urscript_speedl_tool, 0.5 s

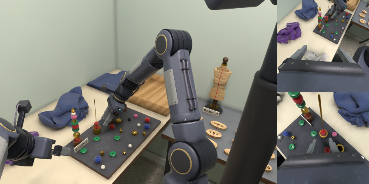R -134 626 802, -51 85 -15, -28 0 96, 40. L -245 461 452, 9 76 65, 99 0 -14, 110. Camera 1489, 2 51 86, 100 -3 0

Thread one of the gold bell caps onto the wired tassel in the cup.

speedl(in_tool([-0.178, -0.069, -0.113, 0.01, -0.05, -0.01]), a=5) # right
rq_move(161) # right
speedl(in_tool([0.000, 0.000, 0.000, 0.00, 0.00, 0.00]), a=5) # left
rq_move(0) # left
